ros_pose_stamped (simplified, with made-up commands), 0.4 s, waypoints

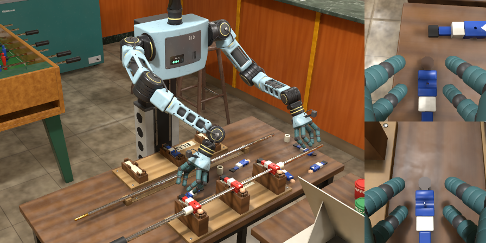R 552 -304 898, 3 -61 -79, -100 -5 0, 41, tips 19 -29 131, 19 29 131, -19 29 131, -19 -29 131. L 620 318 897, 61 4 -79, 6 -100 0, 42, tips 19 29 131, 19 -29 131, -19 -29 131, -19 29 131. Base. Camera 1655 -1146 1922, -71 52 -48, 59 80 0
right_pose: {position: {x: 0.5522, y: -0.3038, z: 0.8977}, orientation: {x: 0.686, y: -0.650, z: 0.236, w: 0.224}}
right_gripper: {position: 0.0415}
right_thumb: {thumb_x: 0.0186, thumb_y: -0.0291, thumb_z: 0.1308}
right_index: {index_x: 0.0186, index_y: 0.0286, index_z: 0.1311}
right_middle: {middle_x: -0.0186, middle_y: 0.0286, middle_z: 0.1311}
right_ring: {ring_x: -0.0186, ring_y: -0.0285, ring_z: 0.1311}
left_pose: {position: {x: 0.6201, y: 0.3176, z: 0.8966}, orientation: {x: -0.945, y: -0.031, z: -0.325, w: 0.008}}
left_gripper: {position: 0.0416}
left_thumb: {thumb_x: 0.0186, thumb_y: 0.0288, thumb_z: 0.1311}
left_index: {index_x: 0.0186, index_y: -0.0290, index_z: 0.1311}
left_middle: {middle_x: -0.0186, middle_y: -0.0290, middle_z: 0.1312}
left_ring: {ring_x: -0.0186, ring_y: 0.0289, ring_z: 0.1310}
base: {forward: 0.0000, left: 0.0000, turn_left: 0.000}

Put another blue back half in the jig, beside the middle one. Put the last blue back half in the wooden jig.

right_pose: {position: {x: 0.5536, y: -0.3048, z: 0.8664}, orientation: {x: 0.690, y: -0.647, z: 0.236, w: 0.223}}
right_gripper: {position: 0.0412}
right_thumb: {thumb_x: 0.0186, thumb_y: -0.0286, thumb_z: 0.1310}
right_index: {index_x: 0.0186, index_y: 0.0288, index_z: 0.1312}
right_middle: {middle_x: -0.0186, middle_y: 0.0288, middle_z: 0.1312}
right_ring: {ring_x: -0.0186, ring_y: -0.0288, ring_z: 0.1312}
left_pose: {position: {x: 0.6195, y: 0.3134, z: 0.8673}, orientation: {x: -0.945, y: -0.031, z: -0.325, w: 0.009}}
left_gripper: {position: 0.0419}
left_thumb: {thumb_x: 0.0186, thumb_y: 0.0289, thumb_z: 0.1311}
left_index: {index_x: 0.0186, index_y: -0.0287, index_z: 0.1311}
left_middle: {middle_x: -0.0186, middle_y: -0.0292, middle_z: 0.1312}
left_ring: {ring_x: -0.0186, ring_y: 0.0286, ring_z: 0.1311}
base: {forward: 0.0002, left: 0.0000, turn_left: 0.000}
